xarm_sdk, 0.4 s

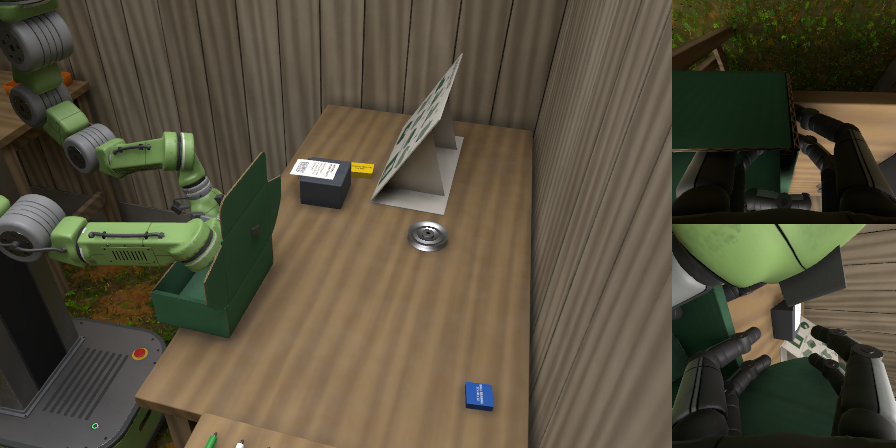R 597 89 905, 13 93 -35, 3 34 94, 55, tips 18 -33 146, 18 38 147, -18 38 146, -18 -24 145. L 527 66 809, 35 -2 -94, 6 100 0, 7, tips 18 11 144, 18 -12 144, -18 -11 144, -18 11 144. Base. Camera 973 -842 1640, -17 77 -61, 98 21 0
right.set_servo_cartesian([597.4, 89.2, 905.3, 110.3, 0.8, 172.4])
right.set_gripper_position(373)
right.move_thumb(18.4, -33.0, 146.5)
right.move_index(18.4, 38.4, 146.8)
right.move_middle(-18.4, 37.8, 146.3)
right.move_ring(-18.4, -24.0, 145.1)
left.set_servo_cartesian([527.3, 65.6, 808.9, 179.7, 20.3, 176.4])
left.set_gripper_position(45)
left.move_thumb(18.0, 11.0, 143.5)
left.move_index(18.4, -11.7, 144.1)
left.move_middle(-18.4, -11.0, 143.6)
left.move_ring(-18.4, 11.0, 144.0)
base.move(0.0, 0.0, 0.0)

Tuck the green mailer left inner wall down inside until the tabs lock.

right.set_servo_cartesian([595.8, 89.1, 876.6, 110.2, -0.2, 172.8])
right.set_gripper_position(430)
right.move_thumb(18.5, -42.8, 146.2)
right.move_index(18.4, 38.5, 146.1)
right.move_middle(-18.4, 38.1, 146.3)
right.move_ring(-18.4, -48.9, 146.1)
left.set_servo_cartesian([526.6, 65.6, 807.4, 179.7, 20.0, 176.4])
left.set_gripper_position(0)
left.move_thumb(18.1, 9.4, 142.9)
left.move_index(18.4, -9.5, 143.5)
left.move_middle(-18.4, -6.8, 142.6)
left.move_ring(-18.4, 5.4, 141.3)
